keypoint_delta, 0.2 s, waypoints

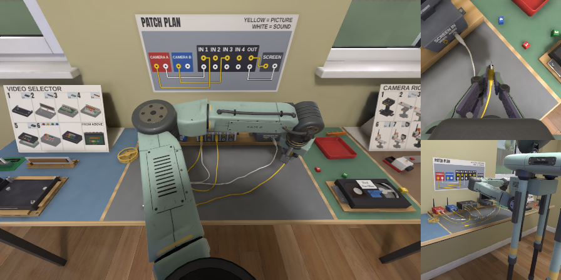R 300 452 431, 25 90 35, 76 4 -65, 11. Base. Head 0 41. Camera 551, 0 66 76, 100 0 0

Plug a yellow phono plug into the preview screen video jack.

R495502533498504488486501507
